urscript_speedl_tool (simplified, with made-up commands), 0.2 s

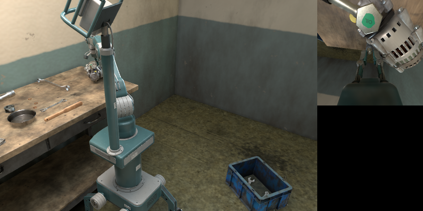R -434 715 1877, 18 98 4, -85 14 51, 13. Base. Camera 1748, 1 49 87, 100 -1 0

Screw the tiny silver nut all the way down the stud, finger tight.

speedl(in_tool([0.002, -0.008, 0.000, 0.01, -0.01, 1.21]), a=5)
rq_move(250)
set_base([0.000, 0.000, 0.00])
